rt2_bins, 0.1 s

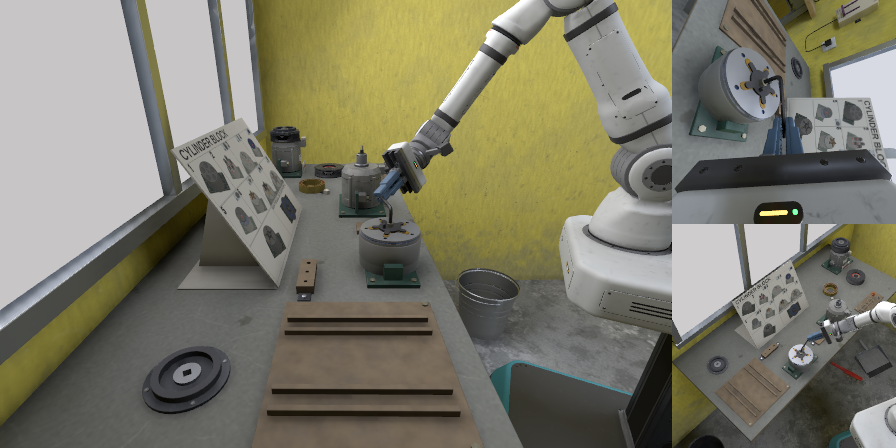R 558 240 124, 25 87 -42, 41 30 86, 5. Base. Camera 321 922 369, 42 -81 -40, -89 -45 -1

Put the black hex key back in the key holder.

0 129 123 132 128 139 121 255 128 128 128
